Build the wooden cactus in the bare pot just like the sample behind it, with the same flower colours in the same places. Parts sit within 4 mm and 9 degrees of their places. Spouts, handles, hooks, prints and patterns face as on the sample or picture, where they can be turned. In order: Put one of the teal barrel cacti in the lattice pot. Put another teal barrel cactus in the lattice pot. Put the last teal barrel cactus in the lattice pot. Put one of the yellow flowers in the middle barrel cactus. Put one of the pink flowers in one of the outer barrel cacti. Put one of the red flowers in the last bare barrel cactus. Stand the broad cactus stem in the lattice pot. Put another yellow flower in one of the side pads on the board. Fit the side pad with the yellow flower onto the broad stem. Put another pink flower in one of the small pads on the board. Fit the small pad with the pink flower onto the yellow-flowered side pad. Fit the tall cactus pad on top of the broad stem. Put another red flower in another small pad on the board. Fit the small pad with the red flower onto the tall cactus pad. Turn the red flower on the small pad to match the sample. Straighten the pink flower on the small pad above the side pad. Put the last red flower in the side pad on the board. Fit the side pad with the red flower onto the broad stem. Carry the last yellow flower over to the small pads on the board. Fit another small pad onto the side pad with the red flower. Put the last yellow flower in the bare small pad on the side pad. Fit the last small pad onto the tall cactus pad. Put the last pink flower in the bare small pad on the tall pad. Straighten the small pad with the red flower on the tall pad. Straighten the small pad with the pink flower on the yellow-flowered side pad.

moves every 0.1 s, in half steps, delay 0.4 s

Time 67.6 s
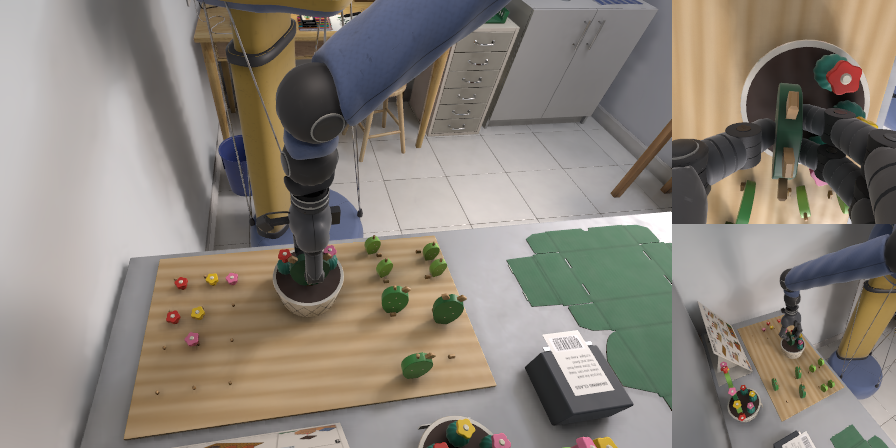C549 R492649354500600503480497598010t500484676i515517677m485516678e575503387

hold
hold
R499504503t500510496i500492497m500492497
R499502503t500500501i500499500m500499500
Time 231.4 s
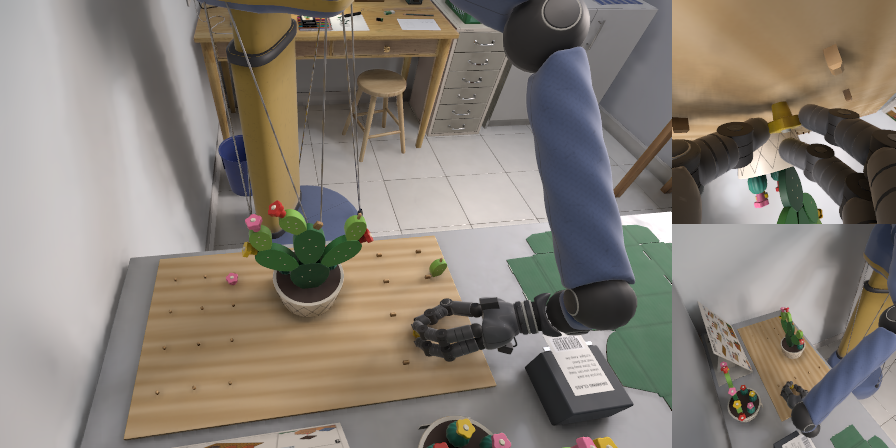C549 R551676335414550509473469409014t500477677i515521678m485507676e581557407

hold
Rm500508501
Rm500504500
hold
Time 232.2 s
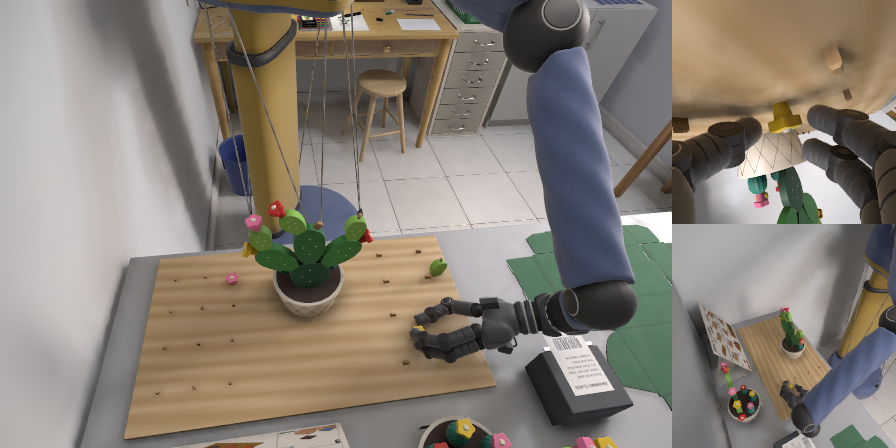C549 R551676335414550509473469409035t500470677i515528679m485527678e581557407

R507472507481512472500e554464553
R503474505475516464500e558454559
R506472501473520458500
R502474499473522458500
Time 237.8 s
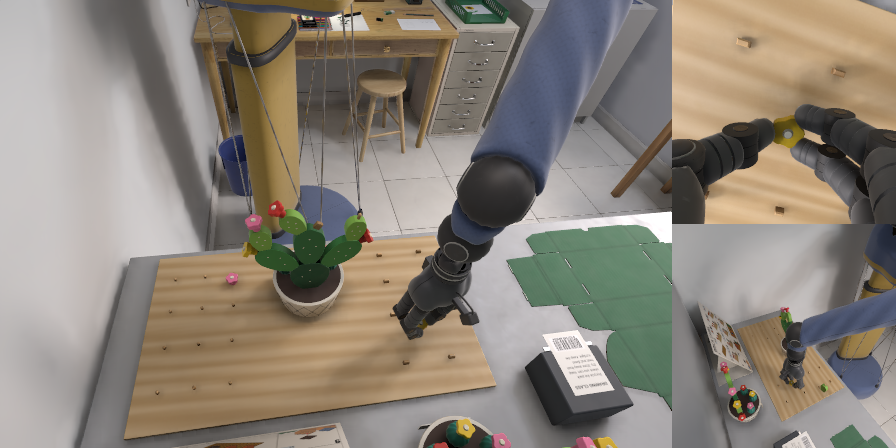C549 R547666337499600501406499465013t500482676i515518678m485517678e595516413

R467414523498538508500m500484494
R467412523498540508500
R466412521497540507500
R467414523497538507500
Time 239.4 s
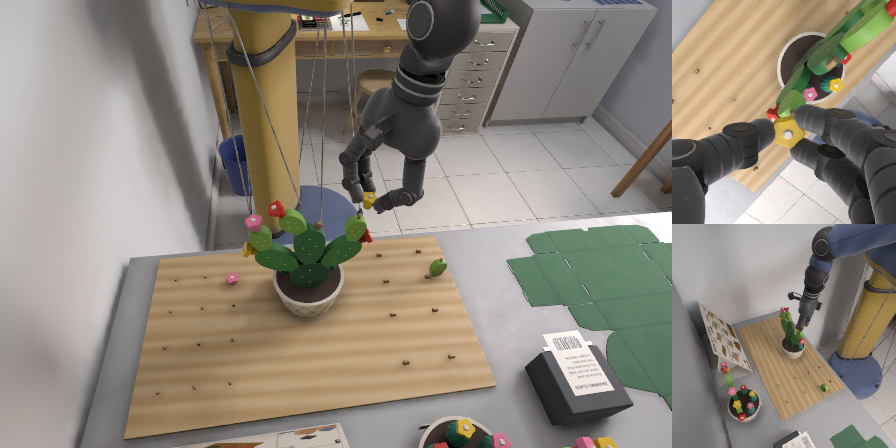C549 R516604357484599499426488567013t500482676i515517677m485516678e595464427

hold
hold
R498500504500498500500
R497502507t500517493i500487495m500486495
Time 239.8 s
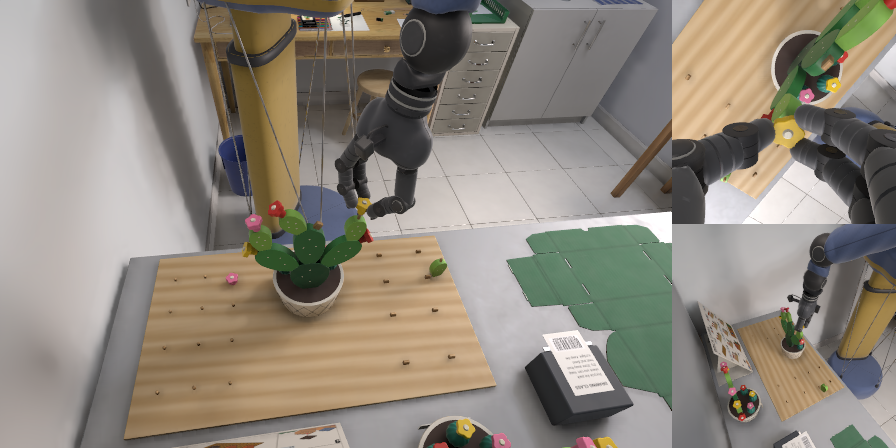C549 R515608357482598501430487570013t500482676i515517677m485516678e596467425

Rt500513495i500490496m500489496
hold
hold
R498500504
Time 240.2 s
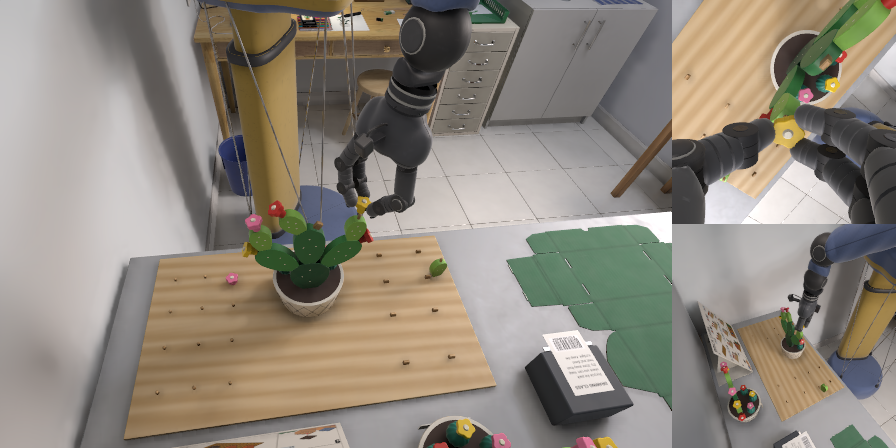C549 R514608358482598501429487570013t500482676i515517677m485516678e596467425

R499502503
R499504503
R498504501
R497504502
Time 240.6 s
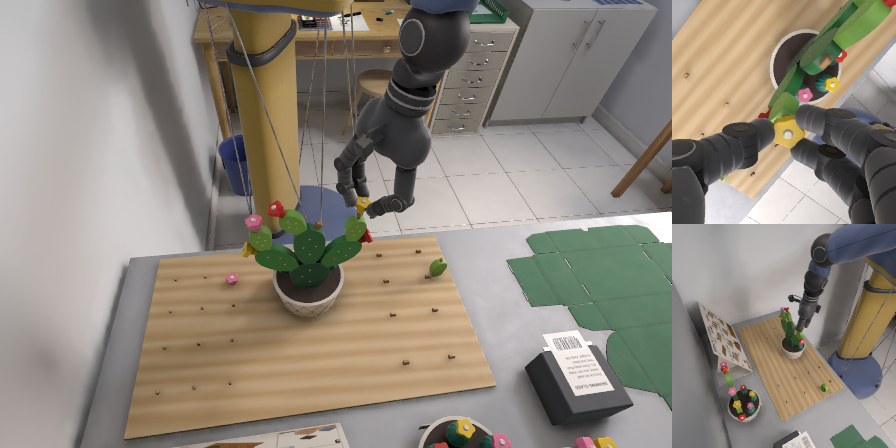C549 R514608358482598501429487569013t500482676i515518677m485516678e596467425

R497504502501500497500
hold
hold
hold
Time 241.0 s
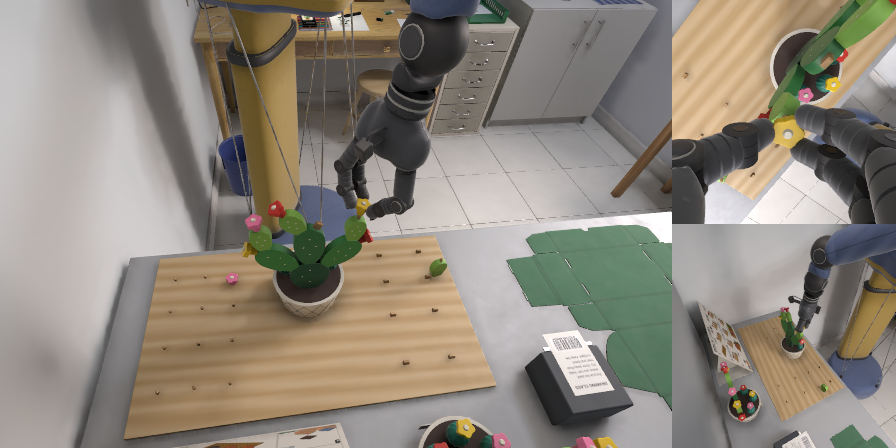C549 R514609358482598501429487569013t500482676i515518677m485516678e596468425

R498504504
R495512503501500497500e491506480
R494512502
R496510501t500515494i500488496m500487495
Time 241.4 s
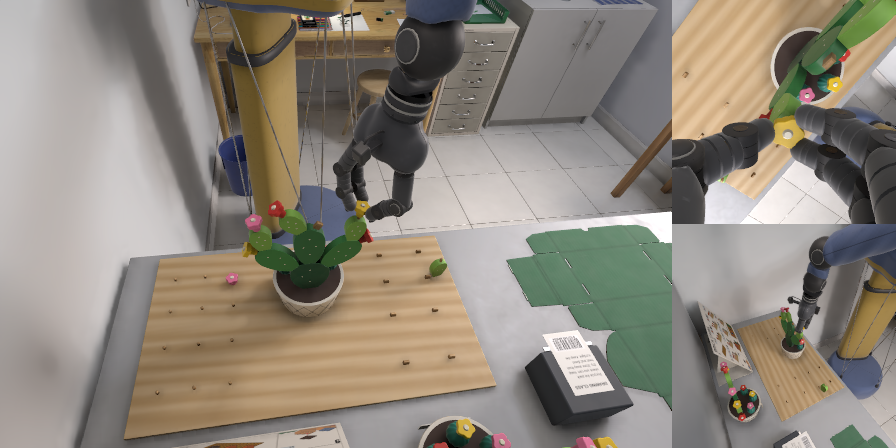C549 R514610358483599501429487569013t500482676i515518677m485517678e596468424

Rt500517492i500486494m500485494
Rt500519491i500485494m500484493
R495502503
Rt500519492m500484494
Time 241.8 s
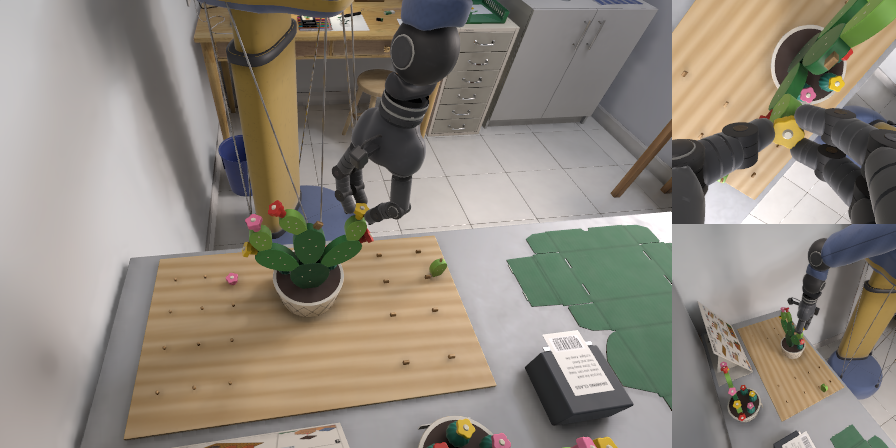C549 R514612358485599501429488569013t500482676i515518677m485516678e594469422

hold
R497502502
R498504504
hold
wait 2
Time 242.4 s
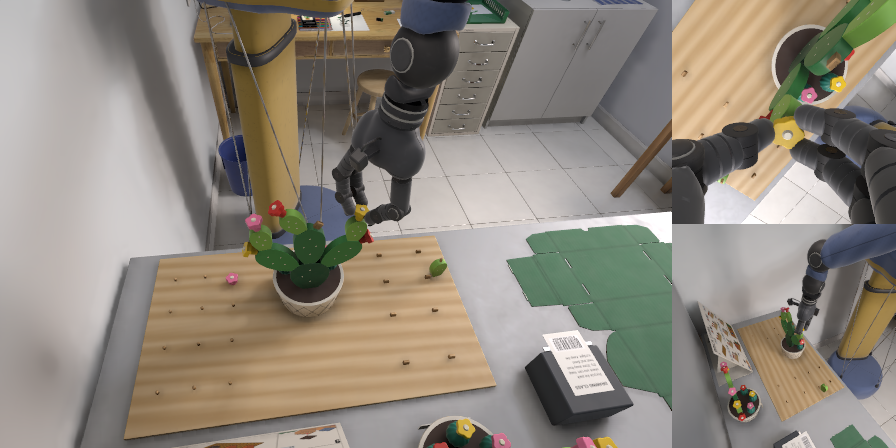C549 R514613358485599501429488569013t500482676i515517677m485516678e594469421

Rt500510496i500492497m500492497
R497500502t500499500i500499500m500499500
R497498502t500499500i500501500m500501500
R498498504t500498500i500503500m500503500
R498496504t500497500i500504500m500504500
R498490504i500504500m500504500
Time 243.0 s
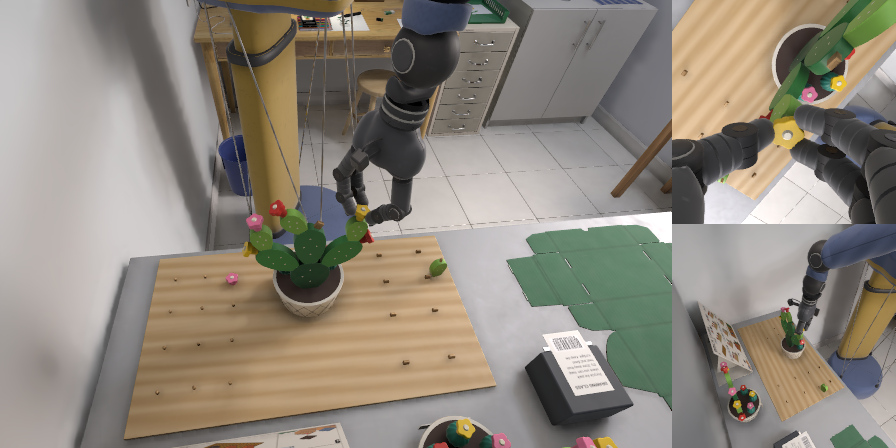C549 R514613358485599501429488569013t500481676i515517677m485516678e595469422

R497468502501502497500
R501448502499504496500t500499500m500504500
R528450512502510492500t500499500i500501501
R560466524502514489500t500498500i500501501
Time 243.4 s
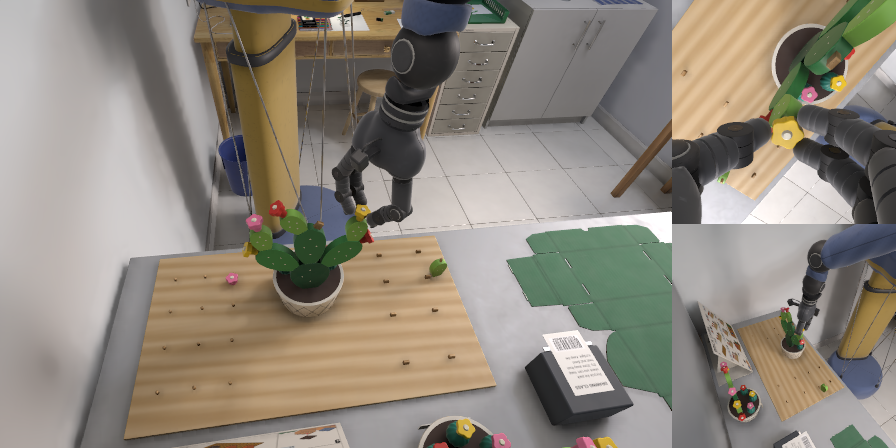C549 R514613358485599501429488569019t500478676i515520677m485519678e595469422

R580504532501516487500e502478520
R583540532501516487500e505500507
R578562531503516486500e503520491
R573570527501516484500
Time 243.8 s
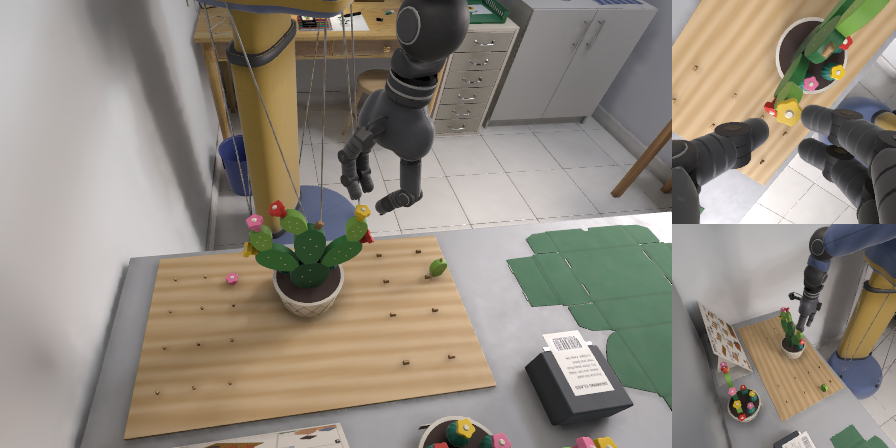C549 R517605359488599502431490572025t500476676i515523677m485523678e593462424

R566576525501518484500
R560580527504518485500
R554584526504516485500
R550588523504516485500e495558457
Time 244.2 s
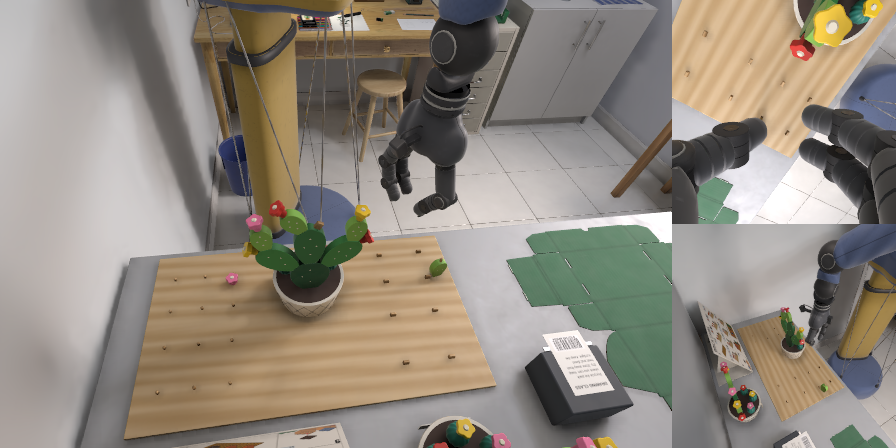C549 R536614365499600504441496580027t500475676i515524678m485524678e594459428

R546592521504516485500e491562452
R541594518504516485500e489570449
R535594515504516485500e486576449
R525590512503514486500e487580453
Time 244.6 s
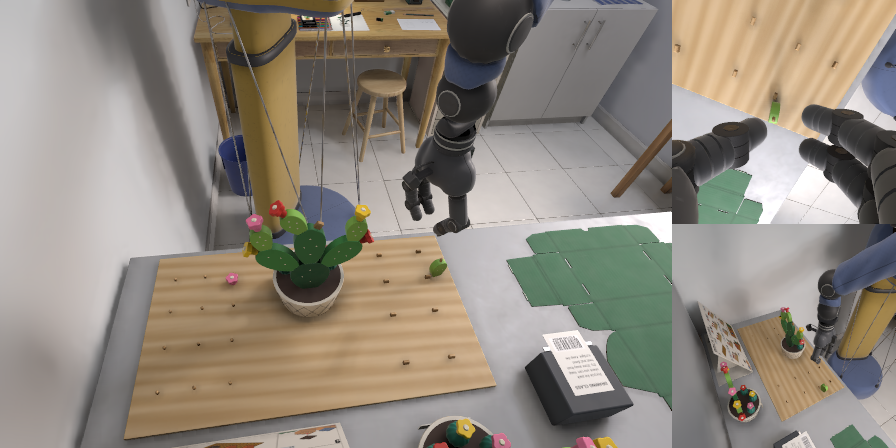C549 R550632370509599507451499587027t500475676i515524678m485524678e596469424

R517572510503510491500e504584481
R508550509501506494500e515580504
R503526508e511554509
Re502526499
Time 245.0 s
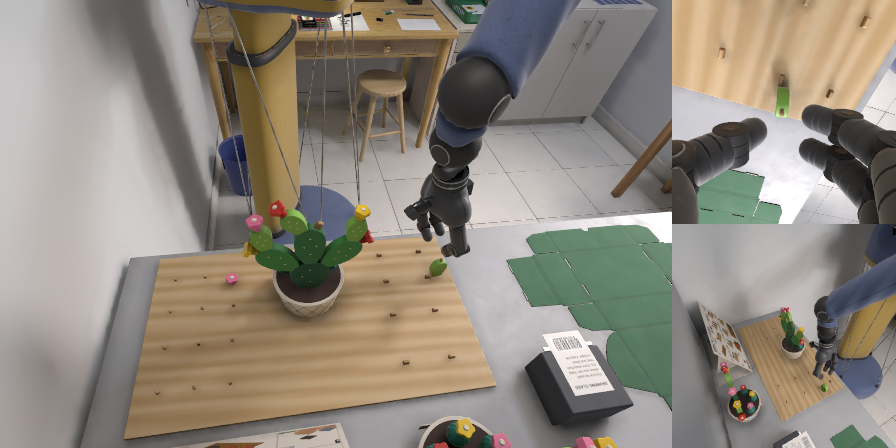C549 R559652373520598509461499592027t500475676i515524678m485524678e594482415

R497496502
hold
hold
hold
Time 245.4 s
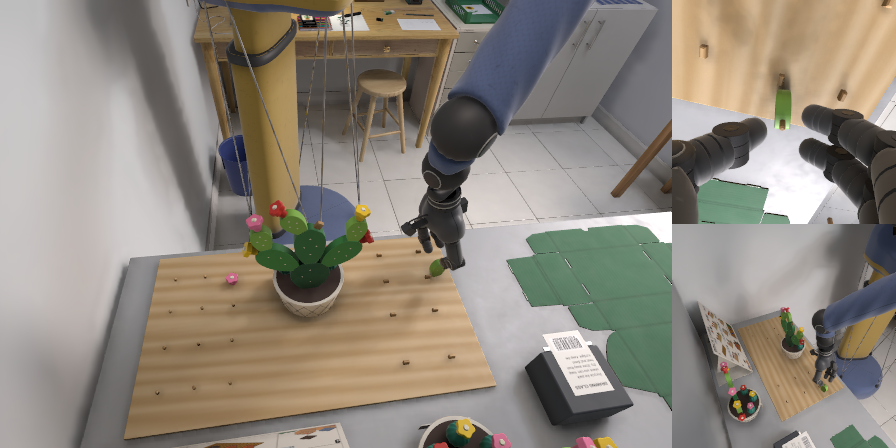C549 R561662374523597509465500594027t500475676i515524678m485524678e596496414

R501510502e510538510
R502526503e520568525
R506544505e526598545
R508552509e524612552
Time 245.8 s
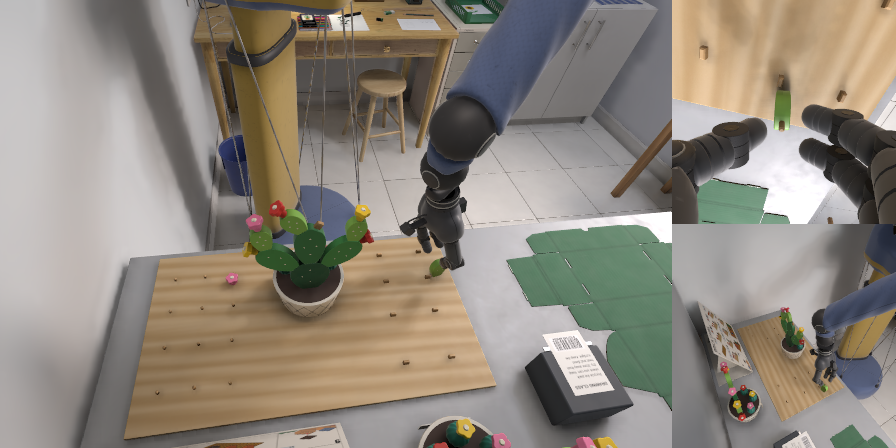C549 R561662374523597509465500594027t500475676i515524678m485524678e596496414

R510540508e515592543
R505526507e505564525
R501508504e500528507
Re498514501
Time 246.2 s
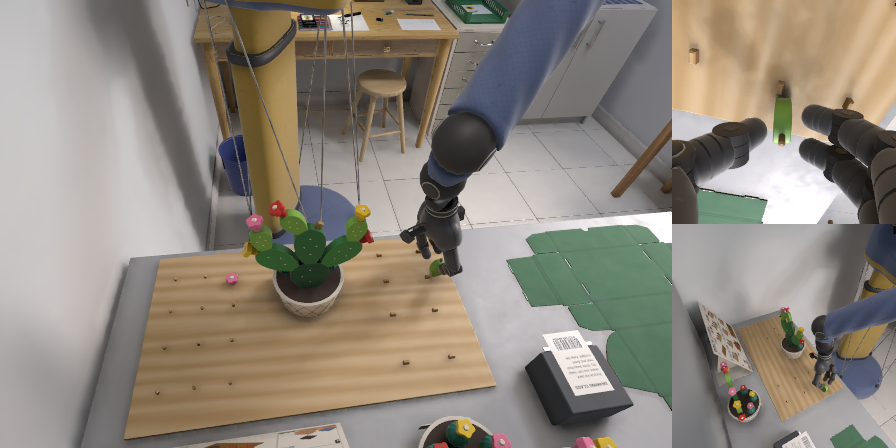C549 R562667374523597509465500594027t500475676i515524678m485524678e600508420

hold
hold
Rt500503500i500496500m500496500
Rt500504500i500495500m500495500
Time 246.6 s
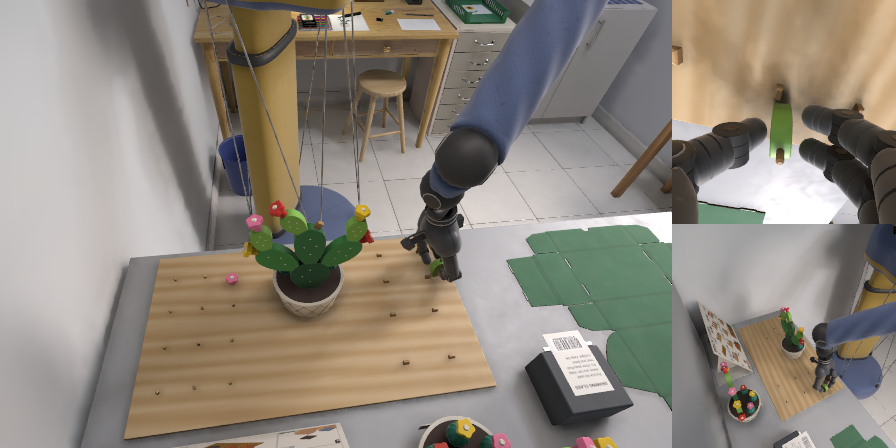C549 R564674375523597509465500594027t500475676i515524678m485524678e603521427

Ri500495500m500495500
Rt500504501i500495500m500495500
Rt500504501i500495500m500495500
Rt500504500i500495500m500495500
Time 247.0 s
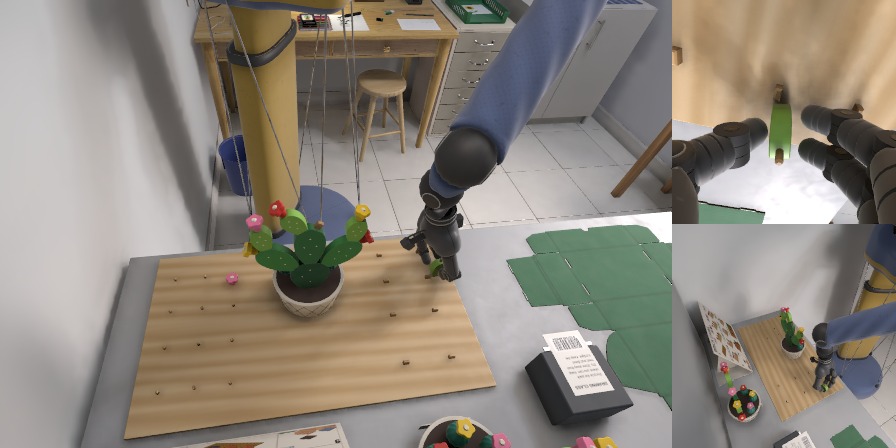C549 R564674375523597508465500594026t500475676i515523678m485523678e603521428

Rt500501500i500494500m500495500
Rt500508497i500494498m500495498
Rt500516493i500489495m500490495
Rt500523489i500485492m500485493
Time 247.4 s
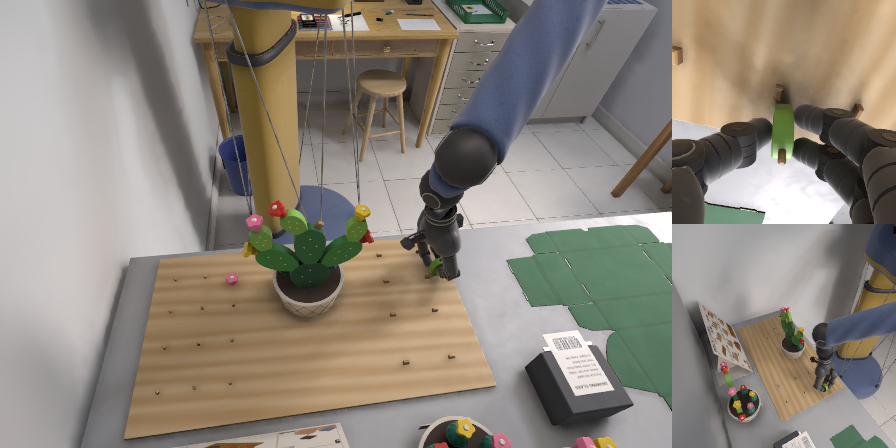C549 R564674375523597508465500594015t500480677i515517678m485517678e603521428

Ri500485493
Rt500521491i500484493
hold
hold
R497470499501500502500
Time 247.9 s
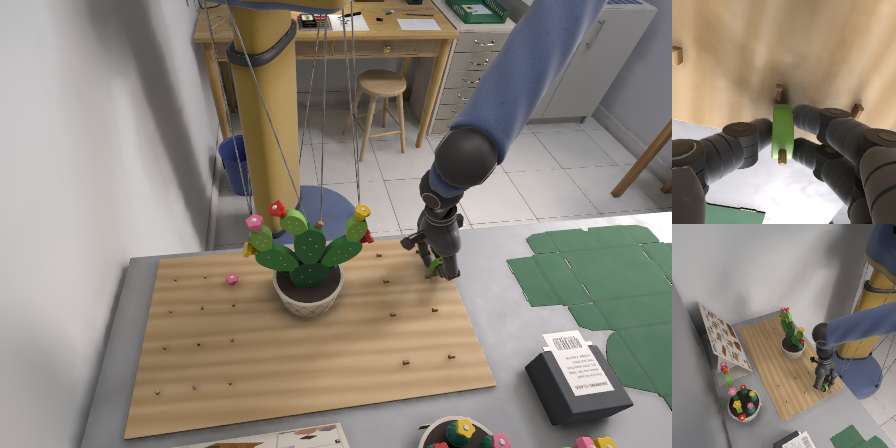C549 R564674375523597508465500594011t500482676i515515678m485515678e603521428

R492440498501502504500
R479414495497502509500
R468402493497504514500
R459398490497504517500
R455400488498504518500
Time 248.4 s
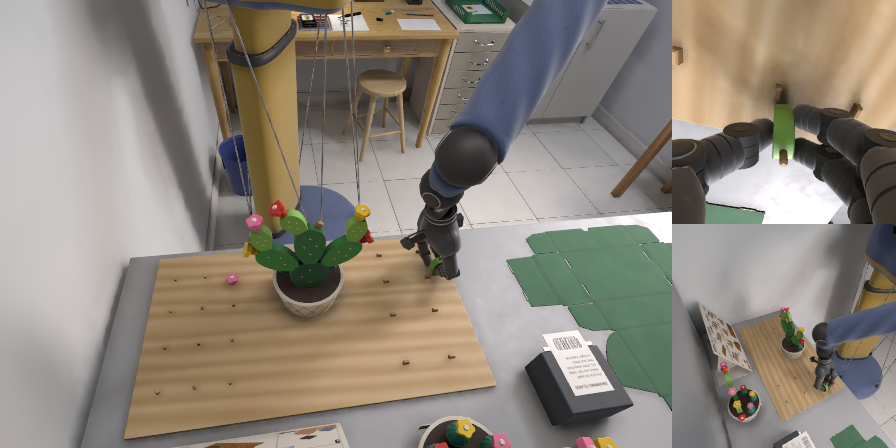C549 R563672375523597509465500594010t500482676i515515678m485515678e603520428

R453402484498506518500
R451400485498506518500
R448402485498504518500
R448402485496504519500e501452519
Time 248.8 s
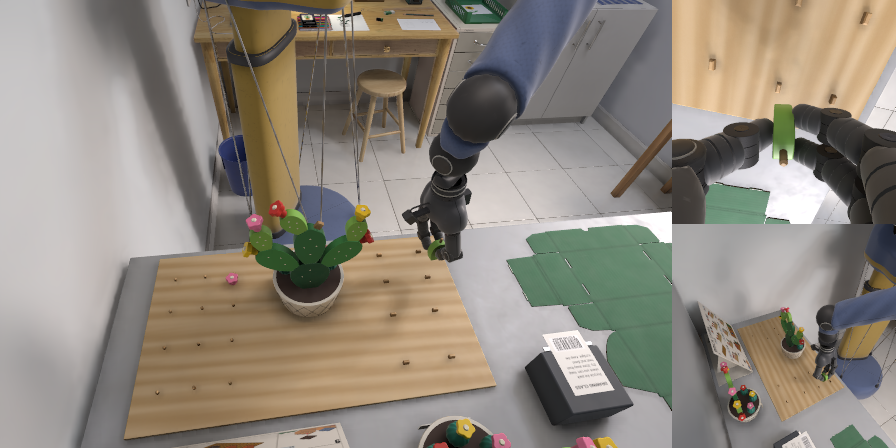C549 R557653373514599506468499595010t500482676i515515678m485515678e606506433

R447402483496504519500
R445402484496506519500
R443404484495506518500
R440410483495504518500
